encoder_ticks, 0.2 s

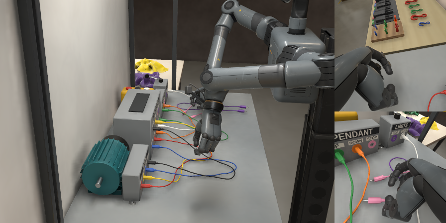R joints 95 71 -126 129 -145 66 -12, 434 -243 45, 28 26 -92, 51 -86 -8, 10, tips 18 28 108, 26 64 109, 6 44 75, -13 40 67. L joints 107 121 -117 123 -115 82 -41, 410 471 202, 37 -5 -93, 29 -94 17, 10, tips 17 -28 108, 26 -65 109, 6 -44 75, -13 -41 67. Torso joints 728. Base. Camera 388 1640 847, 9 -91 -40, -99 -11 1
3127,2853,612,3519,397,2799,1908,10,18,28,108,26,64,109,6,44,75,-13,40,67,3268,3430,714,3447,735,2986,1577,10,17,-28,108,26,-65,109,6,-44,75,-13,-41,67,728,0,0,2048

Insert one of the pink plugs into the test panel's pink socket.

3118,2838,619,3508,400,2802,1914,10,18,28,108,26,64,109,6,43,75,-13,40,66,3268,3429,714,3447,735,2986,1577,10,17,-27,108,25,-65,109,6,-43,75,-13,-41,67,727,0,0,2048
